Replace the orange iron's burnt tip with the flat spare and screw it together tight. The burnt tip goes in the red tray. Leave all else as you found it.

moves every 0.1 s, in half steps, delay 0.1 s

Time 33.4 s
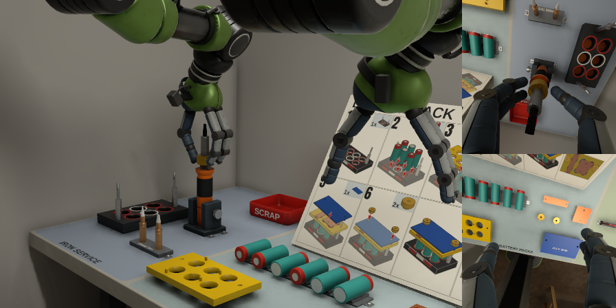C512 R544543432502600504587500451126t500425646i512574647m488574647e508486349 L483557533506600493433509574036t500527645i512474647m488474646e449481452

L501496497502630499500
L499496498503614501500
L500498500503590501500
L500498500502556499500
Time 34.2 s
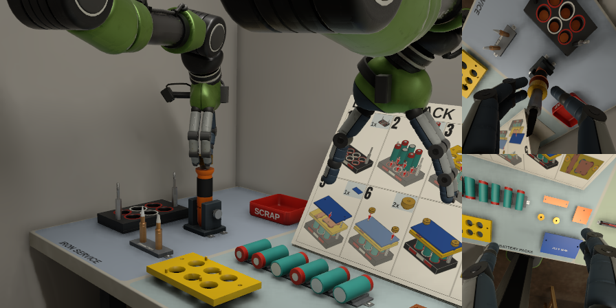C512 R544543432502600504587500451126t500425646i512574647m488574647e508486349 L483557533498600492517508598036t500527645i512474647m488474646e442486444

Lt500496500i500505499m500503500
L498498496500498500500t500489500i500511499m500511500
Lt500491501i500508500m500508501
Lt500492497i500507498m500507498
L501498497500498500500t500480491i500516494m500515494
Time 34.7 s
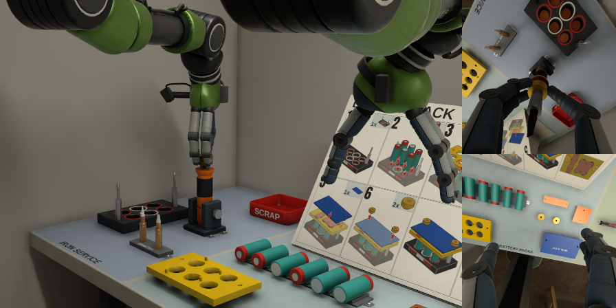C512 R544543432502600504587500451126t500425646i512574647m488574647e508486349 L483556533498600492516508598023t500521646i512481647m488480647e442486444

Lt500469482i500525488m500525488
L501496497500494500500t500467481i500526488m500526488
L498496496500484500500i500527488m500527488
L498496496500448500500
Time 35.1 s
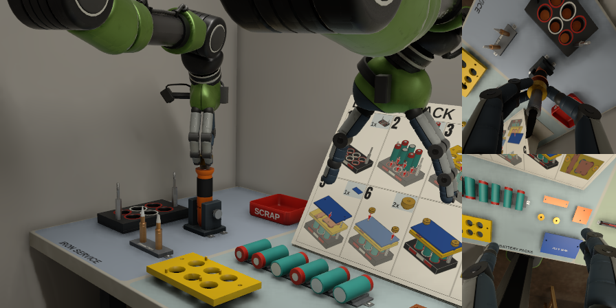C512 R544543432503600504587500451126t500425646i512574647m488574647e508486349 L483557533499600491514509599019t500518643i512483646m488481646e442486444

L497496495500410500500
L497496495500380500500
L497496495500368500500
L497496495501364502500
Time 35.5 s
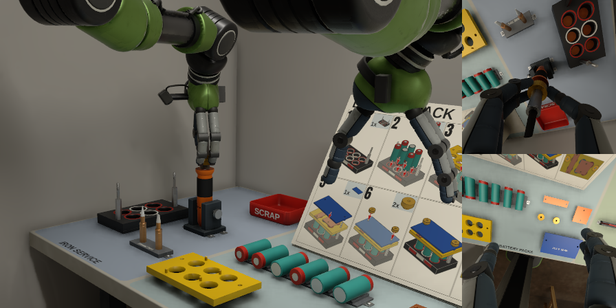C512 R544543432503600504587500451126t500425646i512574647m488574647e508486349 L483557533503600491465510593019t500518644i512483646m488482646e445484446

L497496495501364502500
L499494494501364502500
L500496496501366502500
L500496496499366503500
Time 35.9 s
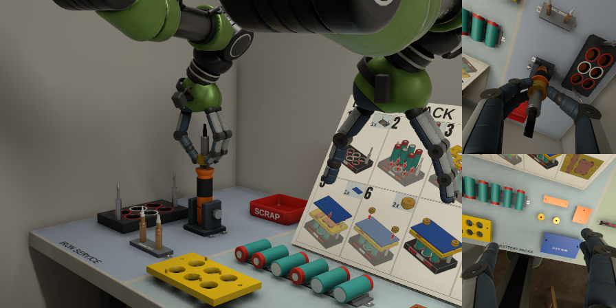C512 R544543432503600504587500451126t500425646i512574647m488574647e508486349 L482557533508600495414510550019t500518643i512483646m488482646e450479453

L500496496498366501500
L500494496498364501500
L500494496500364500500
L501494497498364501500
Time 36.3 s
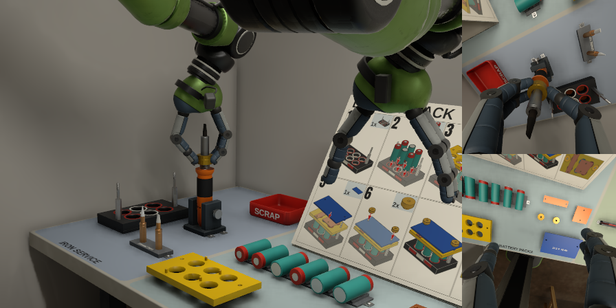C512 R544543432503600504587500451126t500425646i512574647m488574647e508486349 L483557532509600503406509466019t500518644i512483646m488482646e455472463

L501494497498366501500
L501494497498364501500
L501496497500364500500
L502494499499364498500
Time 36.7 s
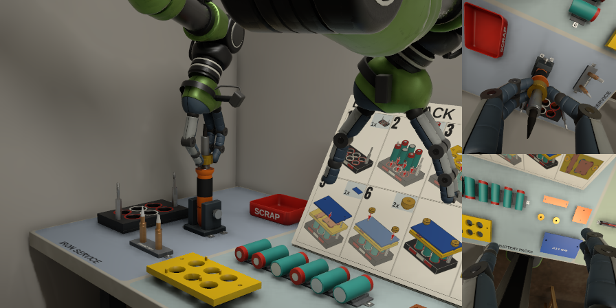C512 R544543432502600504587500451126t500425646i512574647m488574647e508486349 L483557532503600508457509410019t500518644i512483646m488482646e454466471

L500496500499364498500
L500496500499364498500
L500496500499364498500
L500496500501364497500
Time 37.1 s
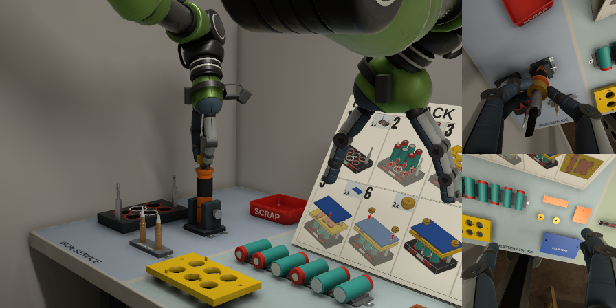C512 R544543432502600504587500451126t500425646i512574647m488574647e508486349 L484557532496600508533509406019t500518644i512483646m488482646e449469469

L500496500501364497500
L498496501501364497500
L497496499501364497500
L497496499501364497500
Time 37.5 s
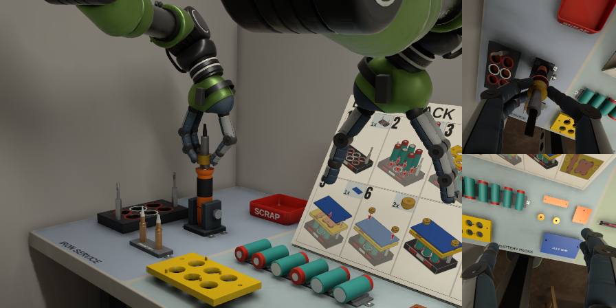C512 R544543432502600504587500451126t500425646i512574647m488574647e508486349 L484557532491600504589509456019t500518644i512483646m488482646e444477460

L497496499502364499500
L497496499502364499500
L497496499502368499500t500469484i500527487
L497494499504386498500
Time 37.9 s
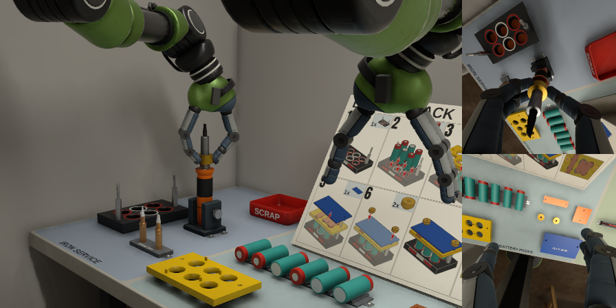C512 R544543432502600504587500451126t500425646i512574647m488574647e508486349 L484557533490600497597510523019t500518644i512483646m488482646e441483450

L496494497504408498500
L496494497504442498500
L498496496
hold
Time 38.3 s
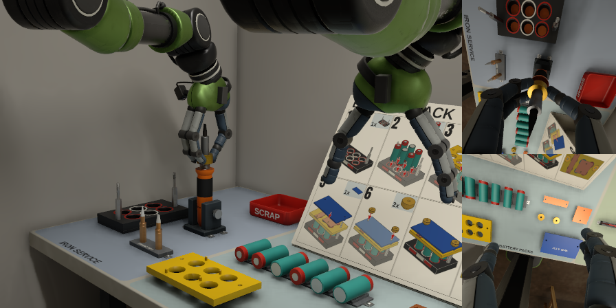C512 R544543432502600504587500451126t500425646i512574647m488574647e508486349 L483556533494600494568509573019t500519644i512484646m488482646e440486445

L499496498500498500500
hold
hold
hold
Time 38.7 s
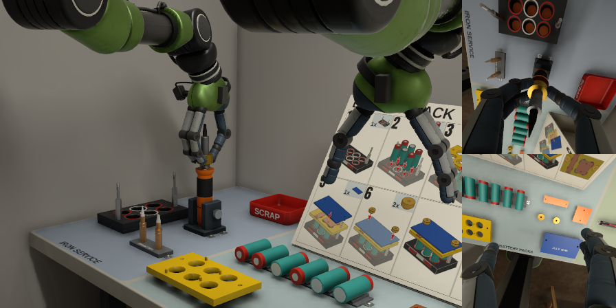C512 R544543432502600504587500451126t500425646i512574647m488574647e508486349 L483556533494600493566509574019t500518644i512483646m488482646e440486445

Lt500483494i500514495m500514495
L498496496500502500500t500501500i500501500m500501500
L498496496500508500500t500501500i500499500m500499500
L500496496500520500500t500502500i500498500m500497500
L500498496500554500500t500502500i500497500m500496500
L500498496500590500500t500503500i500496500m500496500
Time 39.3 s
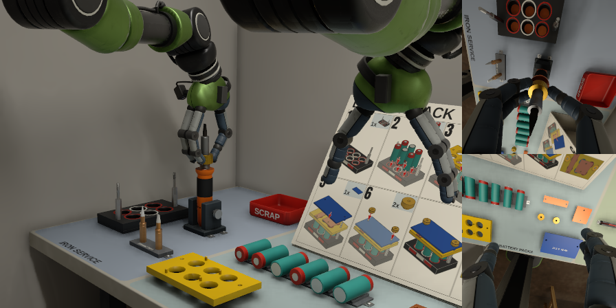C512 R544543432502600504587500451126t500425646i512574647m488574647e508486349 L483556533494600494571509570024t500522644i512481646m488480646e440486445

L500498496500618500500
L502498495500630500500t500502499
L500496496501634497500
L500496496501636497500t500501500i500497500m500499500
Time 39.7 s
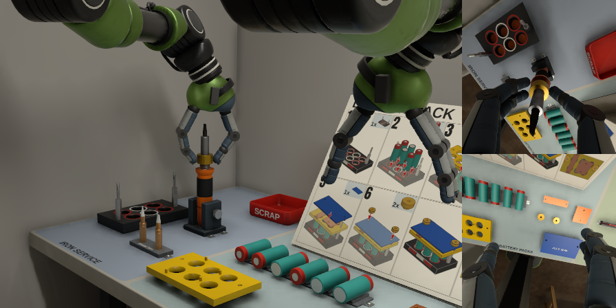C512 R544543432503600504587500451126t500425646i512574647m488574647e508486349 L483556532490600499599510512031t500525644i512478646m488476646e441483450

L500496496499634498500t500501501m500498500
L500496496500634500500t500502501i500497500
L499496494500634500500
L497496495500634500500t500501501
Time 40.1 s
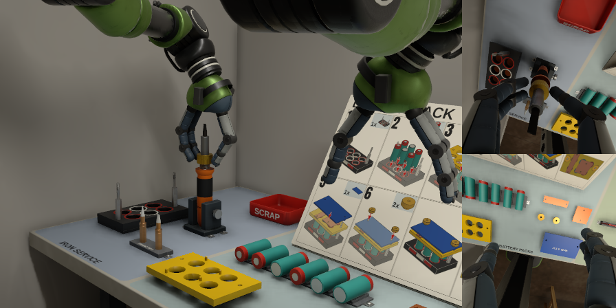C512 R544543432503600504587500451126t500425646i512574647m488574647e508486349 L483556532493600506578510439034t500526645i512475646m488475646e443478460

L497496495498634501500
L498496496498634501500
L498496496498634501500
L498496496498634501500
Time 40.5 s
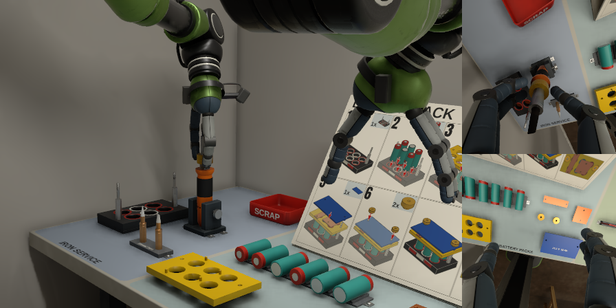C512 R544543432503600504587500451126t500425646i512574647m488574647e508486349 L483556532499600509512510401036t500527646i512474646m488474646e449470468

L497496495498634501500
L497496495498634501500
L497496495500634500500
L496496497500634500500
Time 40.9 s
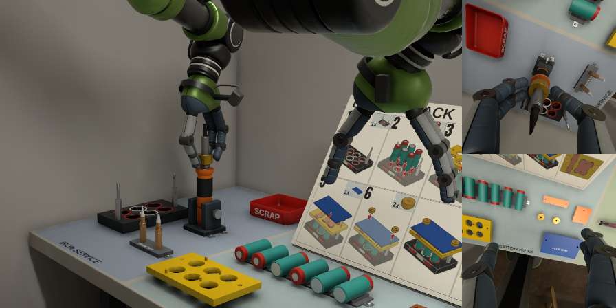C512 R544543432502600504587500451126t500425646i512574647m488574647e508486349 L483556532506600507439509421036t500527646i512474646m488474646e454466471

L498496496501634502500
L497496499501634502500
L498498496501634502500
L499498498501632502500
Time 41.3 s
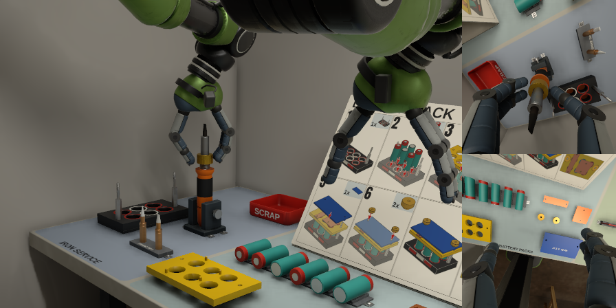C512 R544543432502600504587500451126t500425646i512574647m488574647e508486349 L483556533509600502403509477036t500527646i512474646m488474646e455472463

L499498498501632502500
L499498498501634502500
L499498498503634501500
L499498498502634499500
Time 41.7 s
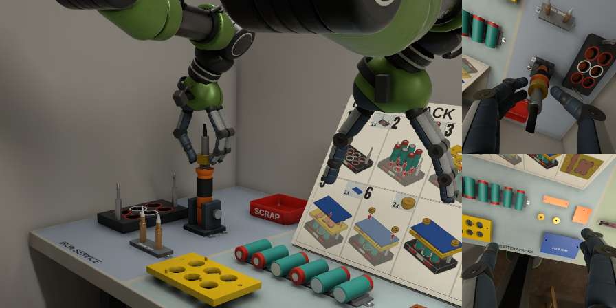C512 R544543432502600504587500451126t500425646i512574647m488574647e508486349 L483556533507600494420509559036t500527646i512474646m488474646e451479454

L499496498502634499500
L501496497502630499500
L499496498503614501500
L500498500503590501500
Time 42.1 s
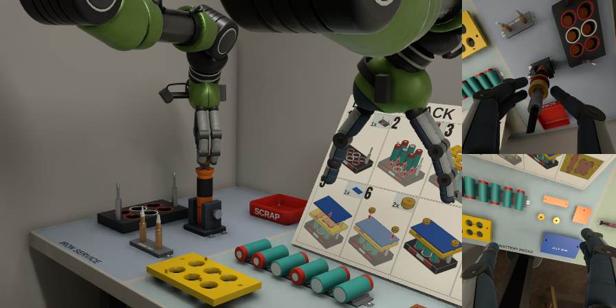C512 R544543432502600504587500451126t500425646i512574647m488574647e508486349 L483556533502600490475510596036t500527646i512474646m488474646e445484446

L500498500503556501500
L499498498502528499500
hold
hold
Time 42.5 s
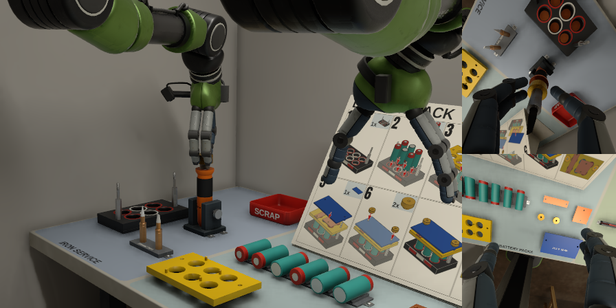C512 R544543432502600504587500451126t500425646i512574647m488574647e508486349 L483556533498600492516508598036t500527646i512474646m488474646e442486444

hold
hold
Lt500491500i500508500m500508500
L500498496500498500500t500496499i500502500m500502500
Lt500485495i500511497m500511497
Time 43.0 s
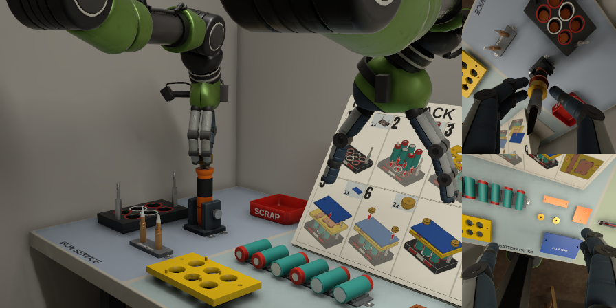C512 R544543432502600504587500451126t500425646i512574647m488574647e508486349 L483556533498600492517508598029t500523646i512477646m488477646e442486444

Lt500495500i500505500m500505500
L499498498500498500500t500502501m500504501
Lt500493498i500504499m500505499
L498498496500494500500t500479490i500515494m500516494
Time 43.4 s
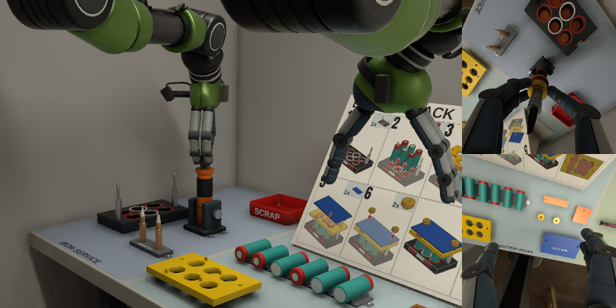C512 R544543432502600504587500451126t500425646i512574647m488574647e508486349 L483556533498600492516508598023t500521645i512481646m488480647e442486444

L499498498500484500500t500467480i500524488m500526487
L498498496500448500500t500467481i500524489
L497496495500410500500t500467481i500525488m500527487
L497494495500380500500t500468482
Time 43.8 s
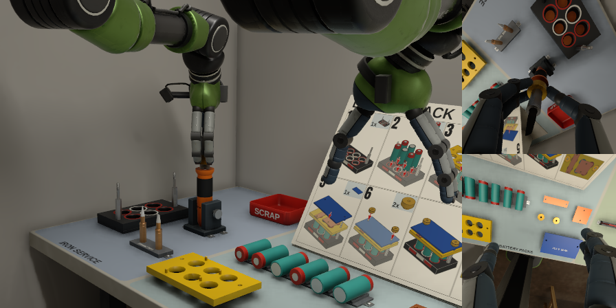C512 R544543432502600504587500451126t500425646i512574647m488574647e508486349 L483556533499600491506509599019t500518643i512482645m488481646e443486444

L497494495500368500500
L497494495501366502500
L497494495501366502500
L497494495501366502500
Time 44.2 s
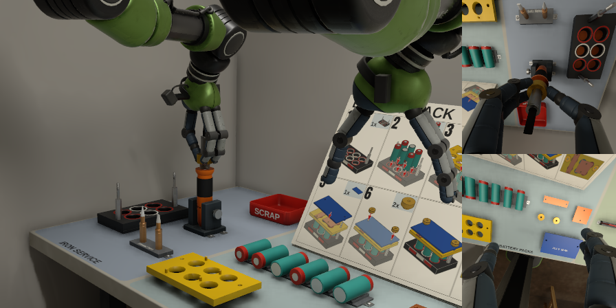C512 R544543432503600504587500451126t500425646i512574647m488574647e508486349 L483556533507600493432510573019t500518643i512482645m488481646e447482449

L499492494501364502500
L499492494499364503500
L500492496498364501500
L500492496498366501500
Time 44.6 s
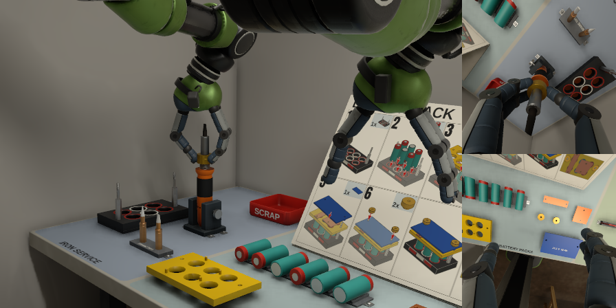C512 R544543432503600504587500451126t500425646i512574647m488574647e508486349 L482556532509600500401509504019t500518643i512482645m488481646e453476458

L500492496500366500500
L501492497500366500500
L501492497500364500500
L501492497497364499500
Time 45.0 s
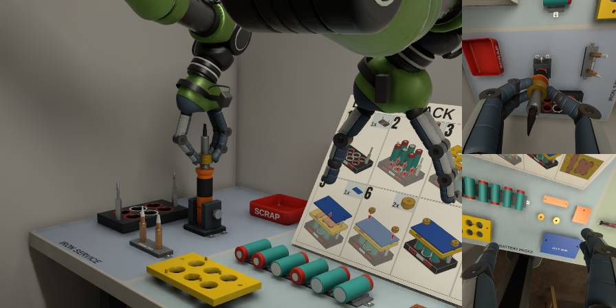C512 R544543432502600504587500451126t500425646i512574647m488574647e508486349 L483556532507600506426509434019t500518643i512482645m488482646e455469467

L502492499497364499500
L502492499499364498500
L502492499499364498500
L500492500499364498500
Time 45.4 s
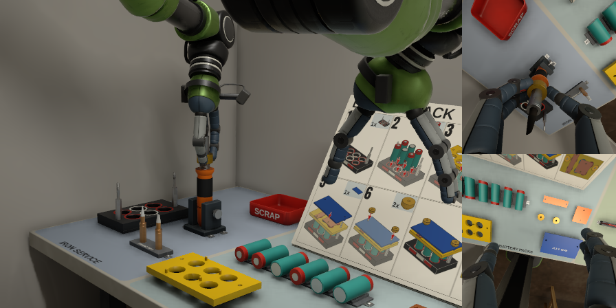C512 R544543432502600504587500451126t500425646i512574647m488574647e508486349 L483556532500600509494509401019t500518643i512482645m488482646e452467470

L500492500499364498500t500469483i500526488
L500492500501364497500
L500492500502364499500
L498494501502366499500
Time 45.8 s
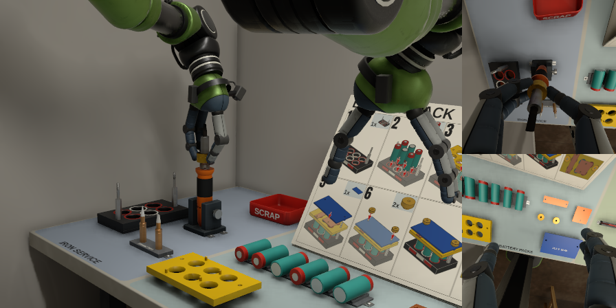C512 R544543432502600504587500451126t500425646i512574647m488574647e508486349 L484556532494600507566509425019t500518643i512482645m488482646e446474465

L500496500501370497500
L500496500501394497500
L500496500501424497500
L499496498501456497500
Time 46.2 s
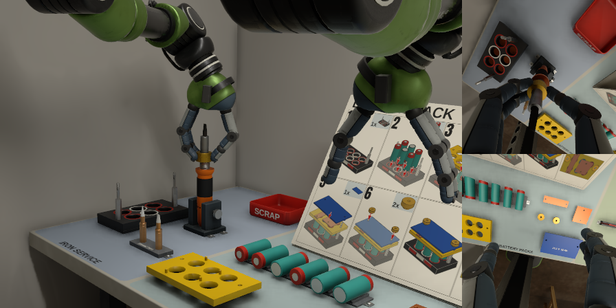C512 R544543432502600504587500451126t500425646i512574647m488574647e508486349 L483555532491600501598509485019t500518643i512483645m488482646e442481455

hold
L498498496502492499500
hold
hold
